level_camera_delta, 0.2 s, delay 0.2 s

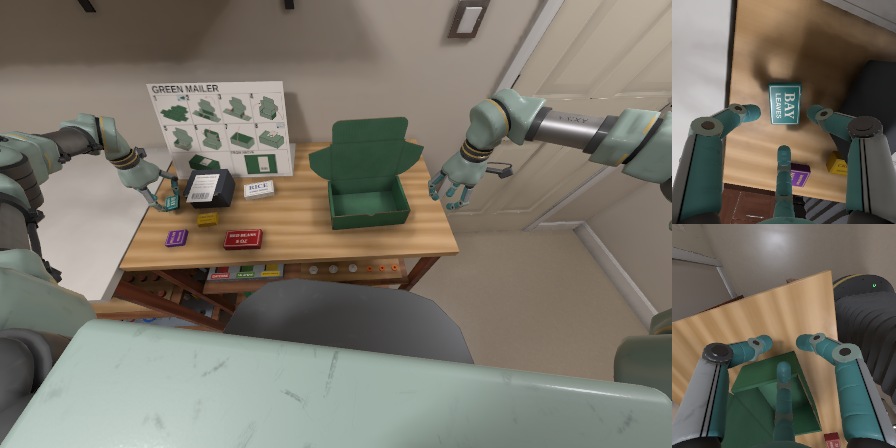R 306 482 403, 0 100 0, -70 0 -72, 33, tips 0 -24 146, 21 12 147, -21 12 146. L -555 561 466, 0 100 0, 64 0 77, 61, tips 0 38 147, 34 -19 147, -33 -19 147. Base. Head 6 56. Camera 1458, 0 84 55, 100 0 0

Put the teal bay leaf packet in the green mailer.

R500500500500500500499t500500501i500500500m500501500 L500531500500500500499t500500500i500500500m501500500 B500500500
